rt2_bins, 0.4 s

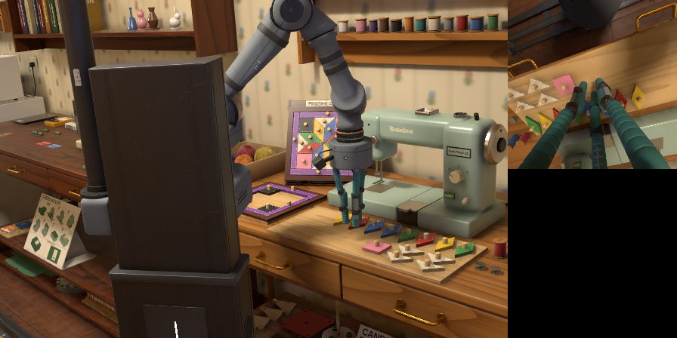R 262 -306 828, 1 0 -100, 14 99 0, 22. Base. Camera -1140 -462 1376, 93 26 -28, 25 -97 -8

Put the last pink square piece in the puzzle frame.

0 100 92 126 128 128 128 212 128 128 128
